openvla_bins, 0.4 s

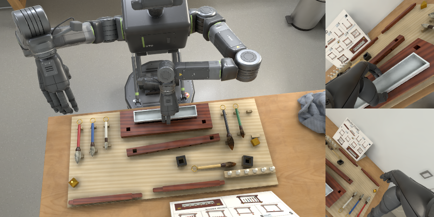R -281 -50 767, 2 41 91, 28 88 -39, 96, tips 15 -12 123, 21 106 124, 4 106 125, -13 107 122, -28 104 102. L 11 22 1111, 1 33 94, -10 -94 33, 45, tips 15 -16 124, 24 -76 125, 6 -76 125, -10 -43 56, -22 -41 51. Base. Camera 1090, -2 -41 -91

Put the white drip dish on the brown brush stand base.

128 128 128 128 128 128 255 128 128 128 128 128 128 128 128 128 128 128 128 128 128 128 128 130 130 128 128 128 80 128 128 128 128 128 128 128 128 128 128 128 128 129 130 130 128 128 128
